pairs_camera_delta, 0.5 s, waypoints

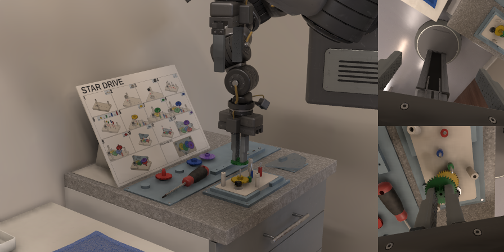R 135 81 1488, 0 96 29, 78 18 -60, 13. L 81 -133 1140, 0 96 29, 37 -27 89, 110. Camera 593, 0 -96 -29

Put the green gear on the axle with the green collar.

R: position x=+10 y=+0 z=+1 rotation rx=+0.0 ry=+0.0 rz=-0.2 grip=-13 | L: position x=+0 y=+0 z=+0
